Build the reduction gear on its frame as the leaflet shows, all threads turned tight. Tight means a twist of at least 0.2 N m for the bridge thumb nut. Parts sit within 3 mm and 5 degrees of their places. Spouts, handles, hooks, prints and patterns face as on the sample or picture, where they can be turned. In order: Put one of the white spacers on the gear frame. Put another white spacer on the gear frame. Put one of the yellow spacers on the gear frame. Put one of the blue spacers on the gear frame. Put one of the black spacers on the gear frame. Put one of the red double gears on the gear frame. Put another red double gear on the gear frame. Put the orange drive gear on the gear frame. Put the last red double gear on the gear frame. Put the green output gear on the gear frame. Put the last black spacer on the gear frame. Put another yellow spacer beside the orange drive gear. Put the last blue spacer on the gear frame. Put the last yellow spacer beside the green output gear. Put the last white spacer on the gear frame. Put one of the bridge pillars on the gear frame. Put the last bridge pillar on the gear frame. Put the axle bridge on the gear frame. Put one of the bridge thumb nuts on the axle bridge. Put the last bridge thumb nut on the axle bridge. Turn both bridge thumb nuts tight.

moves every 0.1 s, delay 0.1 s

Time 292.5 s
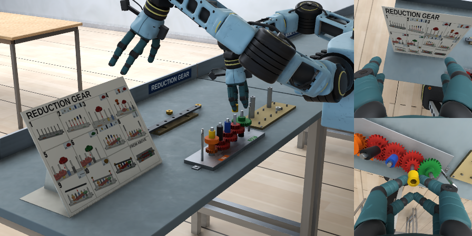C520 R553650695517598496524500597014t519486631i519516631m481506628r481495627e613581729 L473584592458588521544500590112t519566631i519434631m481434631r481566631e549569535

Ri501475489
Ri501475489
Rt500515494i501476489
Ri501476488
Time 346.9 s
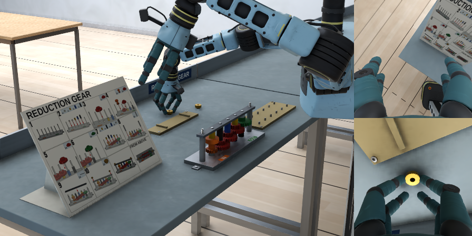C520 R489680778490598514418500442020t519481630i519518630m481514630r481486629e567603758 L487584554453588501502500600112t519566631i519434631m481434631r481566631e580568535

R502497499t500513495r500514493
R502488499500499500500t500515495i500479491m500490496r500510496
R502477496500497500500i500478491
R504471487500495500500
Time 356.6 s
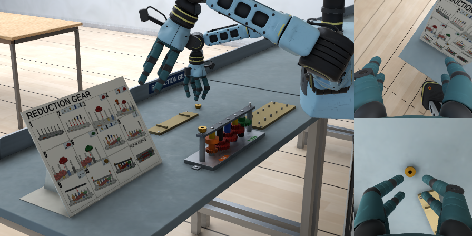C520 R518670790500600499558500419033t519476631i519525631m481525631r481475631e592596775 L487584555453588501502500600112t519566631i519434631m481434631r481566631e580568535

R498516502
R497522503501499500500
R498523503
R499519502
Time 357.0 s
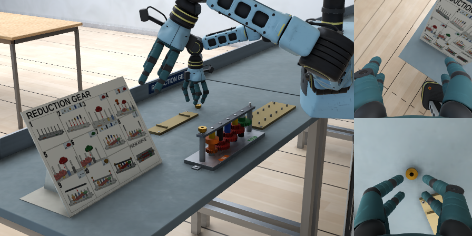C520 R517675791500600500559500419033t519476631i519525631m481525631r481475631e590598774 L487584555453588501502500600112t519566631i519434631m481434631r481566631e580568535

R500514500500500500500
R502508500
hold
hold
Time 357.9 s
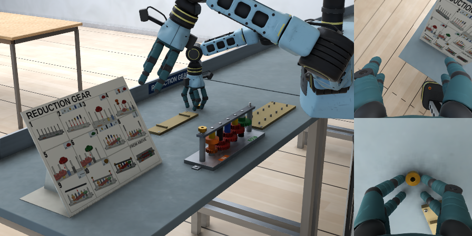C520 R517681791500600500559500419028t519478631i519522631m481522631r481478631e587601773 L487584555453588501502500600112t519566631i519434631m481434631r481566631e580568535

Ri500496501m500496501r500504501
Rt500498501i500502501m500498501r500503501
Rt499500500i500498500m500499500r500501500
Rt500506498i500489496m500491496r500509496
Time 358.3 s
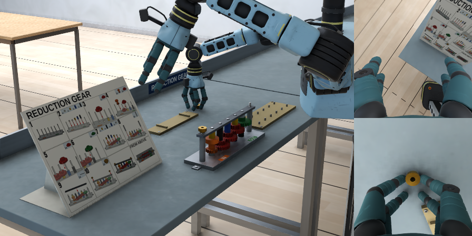C520 R517681791500600500559500419024t519480631i519520631m481517631r481483631e587601773 L487584555453588501502500600112t519566631i519434631m481434631r481566631e580568535

Rt500514495i500480492m500482492r500518492
R501498500t500516494i500477490m500480491r500520491
R501490500i500479491m500486494
R502481500i500478490
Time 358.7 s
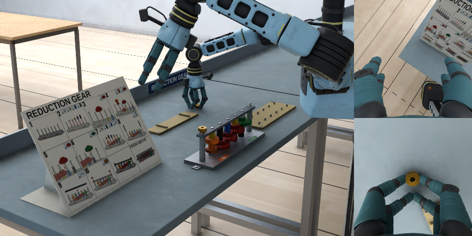C520 R517681791500600500559500419018t519482630i519517630m481506626r481495626e587601773 L487584555453588501502500600112t519566631i519434631m481434631r481566631e580568535

R502477500t500514495
R502478500
R501486500
hold
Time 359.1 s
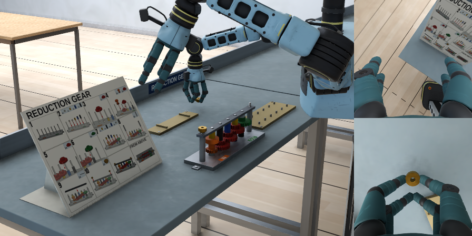C520 R517674791500600500559500419018t519483630i519517630m481506627r481495626e589598774 L487584555453588501502500600112t519566631i519434631m481434631r481566631e580568535

hold
hold
hold
B500500499
B496501492
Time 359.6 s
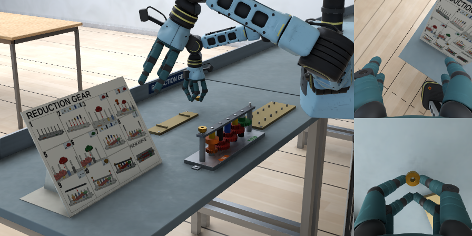C520 R517673791500600500559500419018t519483630i519517630m481506627r481495626e589598774 L487584555453588501502500600112t519566631i519434631m481434631r481566631e580568535

B490503478
B483505461
B477506448
B472508438
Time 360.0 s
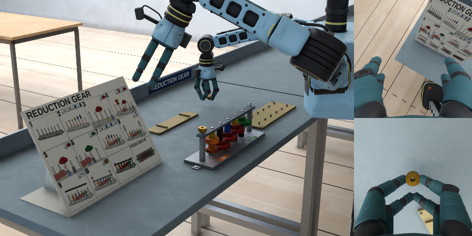C520 R533673797500600500552500415018t519483630i519517630m481506627r481495626e601598775 L484585564453588505510500599112t519566631i519434631m481434631r481566631e576569536

B469509432
R501499499 B468509429
B469509430
B471508435
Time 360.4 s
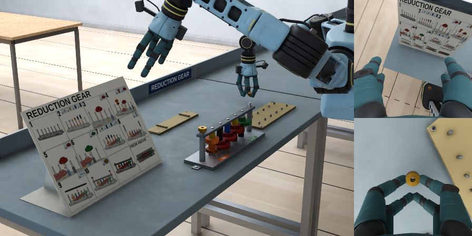C520 R578673806500600500534500406018t519483630i519517630m481506627r481495626e637598771 L482584588455588514530500595112t519566631i519434631m481434631r481566631e567568542

B475507445
B481505458
B488503473
B495501488
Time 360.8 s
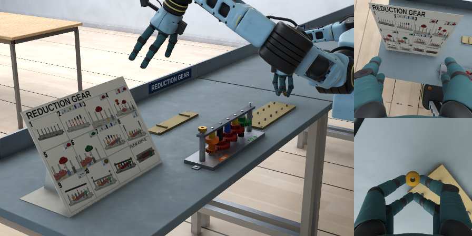C520 R611673807500600500519500402018t519483630i519517630m481506627r481495626e667598762 L484584606458588521544500590112t519566631i519434631m481434631r481566631e559568548

hold
hold
hold
hold
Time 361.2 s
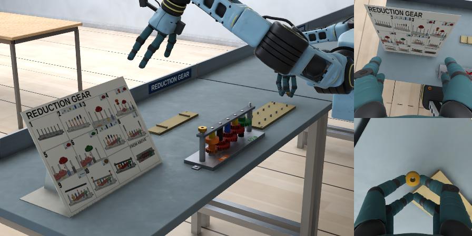C520 R612673807500600500518500402018t519483630i519517630m481506627r481495626e671598761 L483585607458588521545500589112t519566631i519434631m481434631r481566631e558568549

hold
hold
hold
hold
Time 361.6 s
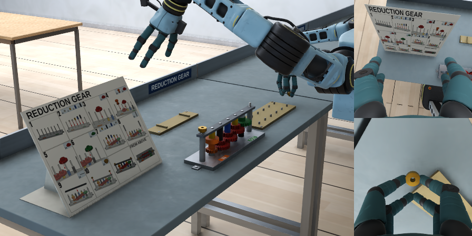C520 R613673807500600500518500402018t519483630i519517630m481506627r481495626e671598761 L483584607458588521545500589112t519566631i519434631m481434631r481566631e558568549

hold
hold
R495495489500499500500
R488492478500497500500
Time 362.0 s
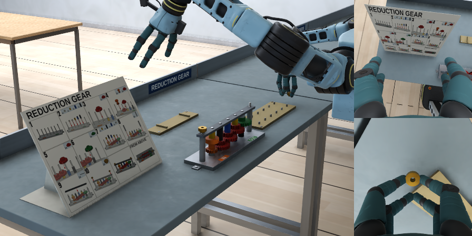C520 R613673807500600500518500402018t519483630i519517630m481506627r481495626e671598761 L483584607458588521545500589112t519566631i519434631m481434631r481566631e558568549

R480487464500495500500
R475483455500494500500
R472481448500493500500
R470480446500493500500e491492500
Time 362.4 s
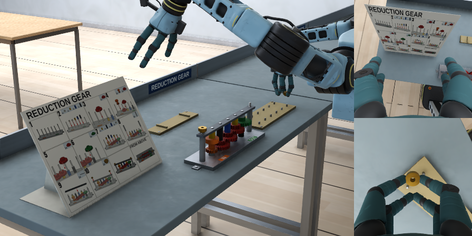C520 R605668795500600500524500403018t519483630i519517630m481506627r481495626e672597761 L483584607458588521545500589112t519566631i519434631m481434631r481566631e558568549

R469480445499492500500e488491500
R469480445499492499500e482491500
R470480445499492499500e478493500
R470480446500493500500e475493499
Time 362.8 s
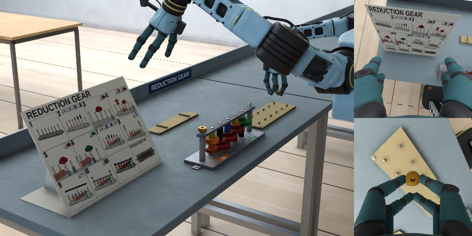C520 R594662775501600501533500406018t519483630i519517630m481506627r481495626e669594761 L483584607458588521545500589112t519566631i519434631m481434631r481566631e558568549

R470481446500493500500e474492498
R470481445499493500500e469490496
R470480445499492500500
R470480446499492500500
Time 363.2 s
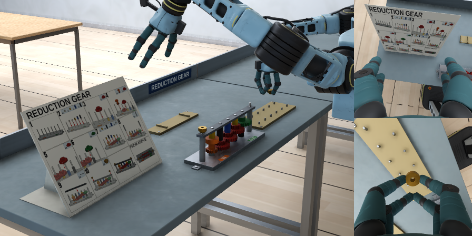C520 R583655756501600501541500409018t519483630i519517630m481506627r481495626e660591760 L483584607458588521545500589112t519566631i519434631m481434631r481566631e558568549

R470480446500492500500
R470481446500493500500
R470481446500493500500e460488484
R471482447499493500500
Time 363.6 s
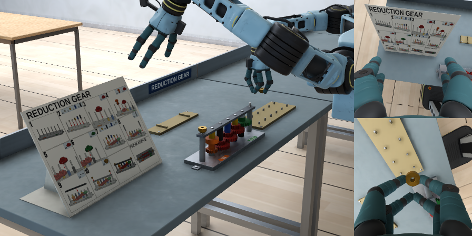C520 R572648736502600501549500413018t519483630i519517630m481506627r481495626e647588757 L483584607458588521545500589112t519566631i519434631m481434631r481566631e558568549

R473487451499493500500
R477495457499494500500
R484506469500495500500
R490514480
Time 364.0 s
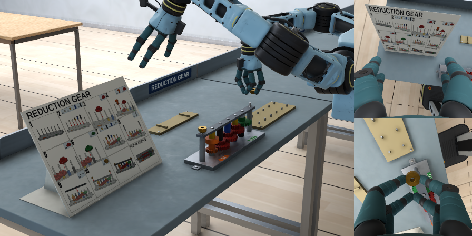C520 R562644719502600501556500417018t519483630i519517630m481506627r481495626e633585750 L483585607458588521545500589112t519566631i519434631m481434631r481566631e559568549

R496513490500498501500
hold
hold
hold
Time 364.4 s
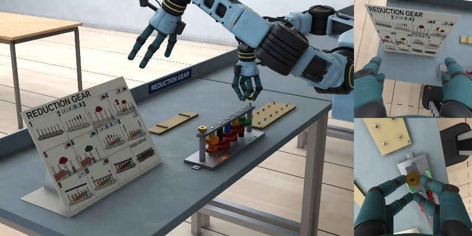C520 R560648716502600501558500419018t519483630i519517630m481506627r481495626e629587747 L483584607458588521545500589112t519566631i519434631m481434631r481566631e559568549

hold
hold
R502500501
R502500502
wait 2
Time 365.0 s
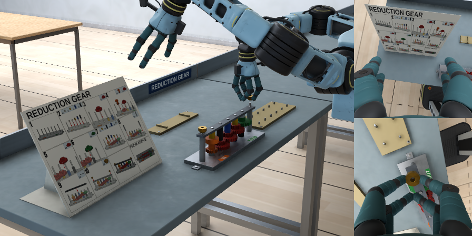C520 R560648716502600501558500419018t519483630i519517630m481506627r481495626e629587748 L483584607458588521545500589112t519566631i519434631m481434631r481566631e558568549

hold
R501502500499500500500
R501504499
R501507499499500501500
R501509499
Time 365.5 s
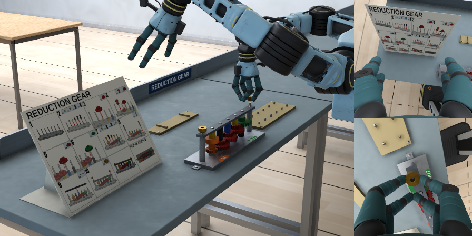C520 R560649716502600500558499419018t519483630i519517630m481506627r481495626e629587748 L483584607458588521545500589112t519566631i519434631m481434631r481566631e558568549

R501510500
R501510500
R502507500
hold
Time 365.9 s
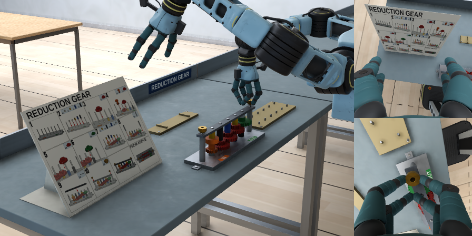C520 R560653716501600500558500419018t519483630i519517630m481506627r481495626e629589748 L483584607458588521545500589112t519566631i519434631m481434631r481566631e558568549

hold
hold
Rt500507498i501488496m500495498r500505498 L507505506499491499500t500488500i500512500m500512500r500488500
R502499501t500501500i500501500m500501500r500501500 L512511513499480498500
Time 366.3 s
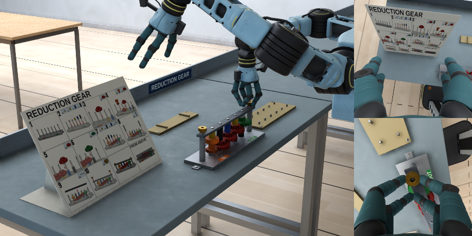C520 R560654715501600500558500419018t519483630i519517630m481506627r481495626e629589748 L483585607458588521545500589112t519566631i519434631m481434631r481566631e559568549

Rt500498500i500502500m500502500r500498500 L517519522499467496500t500489500i500511500m500511500r500489500
R502499500500497500500t500496500i500504500m500504500r500496500e499498499 L521525528499458494500t500489499i500510499m500510499r500490499
R503498499500483500500t500493500i500506500m500510502r500488502e499497499 L522528532500452493500t500489500i500511500m500511500r500489500
R505497497499466500500t500493500i500506500m500513503r500486503 L521530533501449493500t500489500i500511500m500511500r500489500
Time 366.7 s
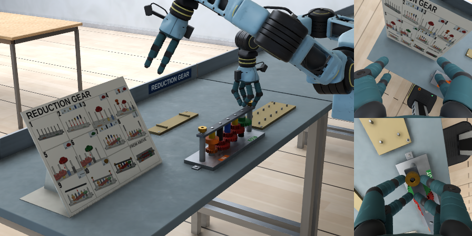C520 R560653715501600500560500420025t519479630i519520631m481509627r481492627e629589748 L489592614458591502505500600084t519549631i519449631m481449631r481551631e559562553

R507497496499454500500t500497500i500504500m500512503r500487503 L519530532502449493500t500488500i500512500m500512500r500488500
R508499496499450501500m500509502r500491502e504501503 L518530531503449493500t500488500i500511500m500511500r500489500e484486550
R509499497500449501500e505500503 L517530530505449494500t500488500i500511500m500511500r500489500e478500544
R510499498500449501500m500504501r500497501e506500504 L516530530506449495500t500488500i500512500m500512500r500488500e475512538
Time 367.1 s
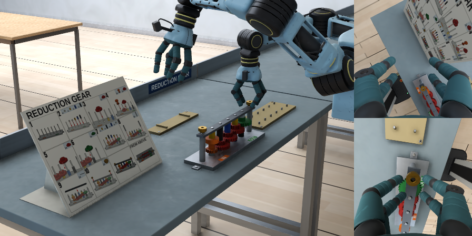C520 R562653714501600500593499463034t519474630i519525631m481522630r481478630e630589749 L495603625472594481445500583057t519535631i519462631m481462631r481538631e555551570

R510499499500449500500t500500501r500498501e506502504 L514531528506449496500t500495500i500512500m500512500r500488500e476517532
R509500500499452500500e506502504 L513531526507449497500t500495500i500505500m500505500r500495500e480516529
R507500500499467500500 L513531525507448498500t500499500e482518523
R504500500500483500500 L513530523508448499500t500493499i500508498m500508498r500492498e485517517
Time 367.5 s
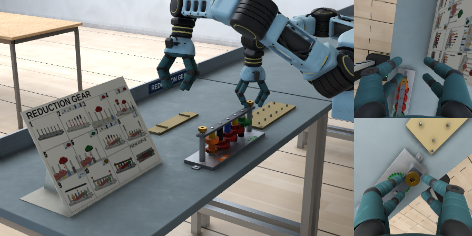C520 R565653714500600500597500523034t519474631i519525631m481525631r481475631e632589750 L500614635491597476406500535038t519526631i519472631m481472631r481528631e547556582

R502499500500495500500 L513530521508449500500t500499500i500502500m500502500r500498500e488515513
L513530520508449501500t500495499i500509498m500509498r500491498
L513530519508449502500t500502500i500499500m500499500r500501500
L514530518508448503500
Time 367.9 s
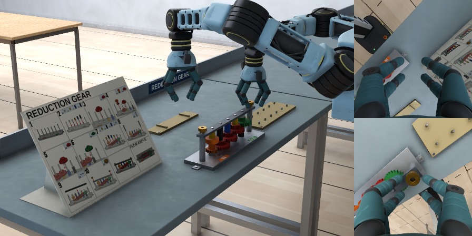C520 R565653714500600500595500531034t519474631i519525631m481525631r481475631e633589750 L505626643504599484404499472028t519522631i519478630m481478630r481522630e543561587

L515530516507449504500i500497501m500497501r500503501
L516530515506449505500e496507497
L517530514505449505500e495509496
L518529513505451506500e497506498
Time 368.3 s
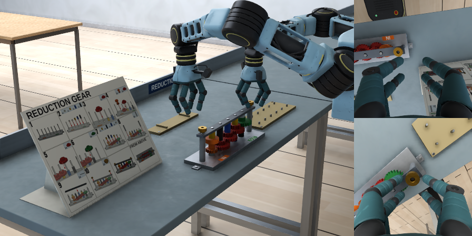C520 R566653714500600500595500531034t519474631i519525631m481525631r481475631e633589750 L510637650505600494439499421033t519525631i519475631m481475631r481525631e543561588

L516525511503457505500e500500503
L514519509502467504500
L509510505501480503500
L505504502501491502500
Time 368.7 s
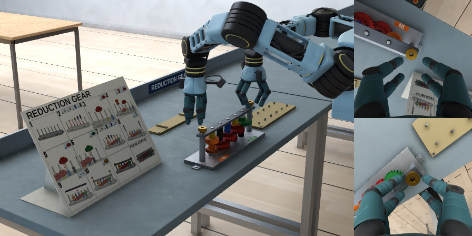C520 R565653714500600500595500531034t519474631i519525631m481525631r481475631e633589750 L515646654501600499484499401033t519525631i519475631m481475631r481525631e542562588

hold
hold
hold
hold
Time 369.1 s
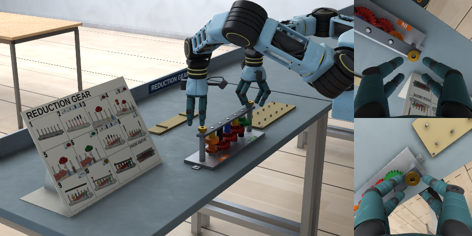C520 R565653714500600500595500531034t519474631i519525631m481525631r481475631e633589750 L515646654500600500489500401033t519525631i519475631m481475631r481525631e542562588

L501507499
L500515499500500499500
L500518499
L500515499
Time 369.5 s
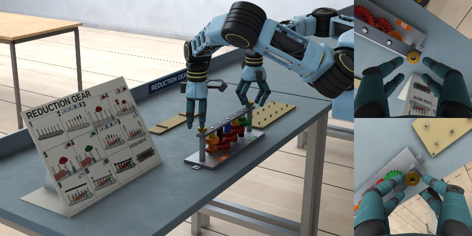C520 R566653714500600500595500531034t519474631i519525631m481525631r481475631e633589750 L515649654500600500489500401033t519525631i519475631m481475631r481525631e542562589

L501508499
hold
L502500500
hold
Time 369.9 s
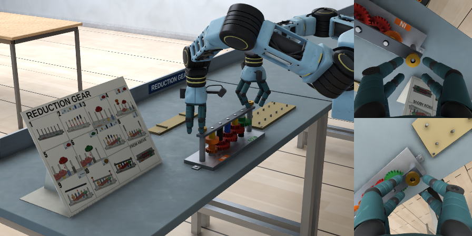C520 R565653714500600500595500531034t519474631i519525631m481525631r481475631e633589750 L515652654501600500489500401033t519525631i519475631m481475631r481525631e541564590

hold
R501500499500502500500t500506500i500491500m500495500r500505500 L501499500500501501500t500496500i500505500m500505500r500495500
R500500499500503500500 L501499500500502501500
R500500499500503500500t500506500i500496500m500495500r500505500 Lt500496500i500505500m500505500r500495500
R500499499500506500500t500506500m500495500r500505500 L502500501500505500500t500496500i500505500m500505500r500495500
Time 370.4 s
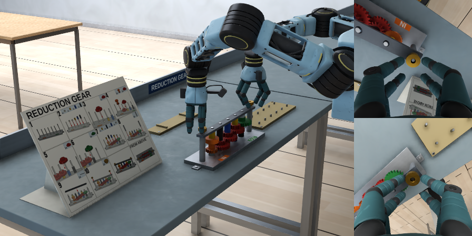C520 R565653714500600500596500529025t519479631i519520631m481522631r481478631e632589750 L515653654500600500488500401028t519522631i519478631m481478631r481522631e541564590

R497500499500525500500t500501500i500501500m500495500r500505500 L503500504500524500500t500496500i500505500m500505500r500495500
R493500499500547500500t500503499i500495499m500497499r500504499 L504500507500547500500t500496500e495510502
R491500501501564500500t500507497i500489497m500493497r500508497 L506500508500563500500t500498500i500504499m500503499r500497499e494512501
R491499503501569500500t500510496i500484495m500489495r500512495 L508500508500568500500t500495498i500510496m500508497r500492497e494513500
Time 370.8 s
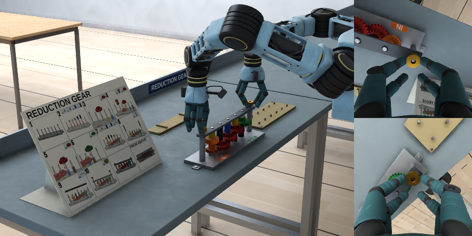C520 R564653714500600500600500503023t519481632i519520631m481517631r481483631e631589750 L515653655500600500462500407021t519519631i519481632m481483631r481517631e540565590

R491499506501571501500t500510496 L510500507500569500500t500491497i500515494m500513495r500487495e495511500
R493499507500571501500t500510496i500484494m500492497r500508496 L511500505500569500500t500491496e496509499
R495499509500571501500t500510497r500504499 L512499502500569500500t500490497i500516494m500509497r500491497e497507497
R497499510500571500500r500503499 L512499500500570500500m500505498r500495498e497508495
